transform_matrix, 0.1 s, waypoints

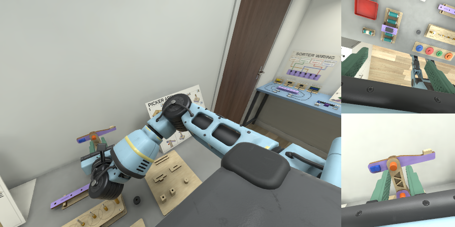R 573 -17 191, 100 -5 -4, -5 -100 -1, 30. L 373 401 418, 0 0 -100, 0 -100 0, 110. Base. Head -37 35. Camera 116 -52 579, 66 -49 -57, -60 -80 0
right matrix: 0.041 -0.053 0.998 0.573 -0.016 -0.998 -0.053 -0.017 0.999 -0.014 -0.042 0.191; gripper: 0.030
left matrix: 1.000 -0.001 0.002 0.373 -0.001 -1.000 -0.001 0.401 0.002 0.001 -1.000 0.418; gripper: 0.110
base: 0.000 0.000 0.000
head: -0.641 0.609

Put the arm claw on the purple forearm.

right matrix: 0.178 -0.172 0.969 0.548 -0.121 -0.981 -0.152 -0.057 0.977 -0.090 -0.196 0.179
left matrix: 1.000 0.000 0.001 0.374 0.000 -1.000 0.001 0.400 0.001 -0.001 -1.000 0.418
head: -0.637 0.608
